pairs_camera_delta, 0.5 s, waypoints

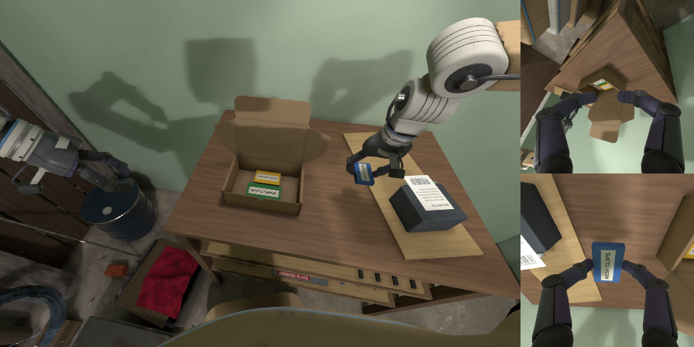R 281 -4 531, 4 49 87, -99 -12 11, 39, tips 0 -28 146, 0 28 146. L -270 11 418, 55 37 75, -58 -47 66, 26, tips 0 22 130, 0 -21 130. Base. Head -9 50. Camera 541, 0 -63 -77

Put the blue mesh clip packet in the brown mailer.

R: position x=-194 y=-1 z=+7 rotation rx=-0.1 ry=+0.3 rz=+1.1 grip=-15 thumb thumb_x=+0 thumb_y=+10 thumb_z=-2 index index_x=+0 index_y=-14 index_z=-4 | L: position x=-1 y=+0 z=+0 rotation rx=+0.0 ry=+0.0 rz=+0.0 thumb thumb_x=+0 thumb_y=+1 thumb_z=+0 index index_x=+0 index_y=+0 index_z=+0 | base forward=+0 left=+0 turn_left=+0.0 | head pan=+0.1 tilt=+0.0
